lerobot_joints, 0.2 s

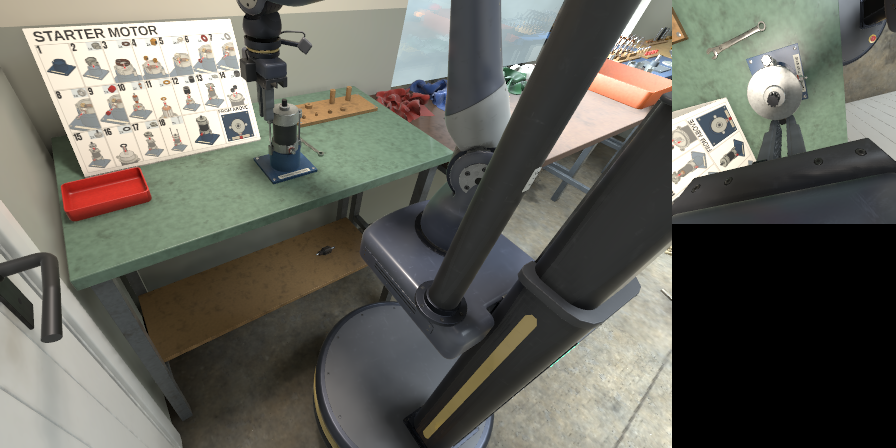R joints -34 30 80 0 71 120, 445 257 1003, 0 0 -100, -100 -6 0, 10. Torso joints 481. Base. Camera -227 519 1353, 59 -43 -69, -51 -85 9
{"j1.pos": -33.5, "j2.pos": 29.9, "j3.pos": 79.6, "j4.pos": 0.2, "j5.pos": 70.6, "j6.pos": 119.9, "grip.pos": 9, "t1.pos": 481.3, "forward.pos": 0.0, "left.pos": 0.0, "turn_left.pos": 0.0}

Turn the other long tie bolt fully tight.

{"j1.pos": -33.5, "j2.pos": 30.1, "j3.pos": 79.5, "j4.pos": 0.2, "j5.pos": 70.5, "j6.pos": 125.4, "grip.pos": 6, "t1.pos": 481.2, "forward.pos": 0.0, "left.pos": 0.0, "turn_left.pos": 0.0}
